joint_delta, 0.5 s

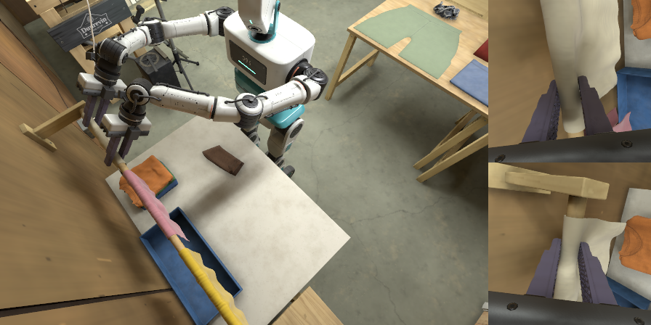R joints 99 21 -67 68 55 -85 -47, 715 -159 462, 72 -3 -69, -69 2 -72, 24. L joints 107 -2 -82 44 64 -74 -45, 736 10 447, 72 -2 -70, -70 2 -72, 25. Torso joints 400. Base. Camera 640 562 1152, -26 -33 -91, -74 68 -4

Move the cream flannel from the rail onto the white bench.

R501493501482510495491526 L499493504483506498490525 B500500500
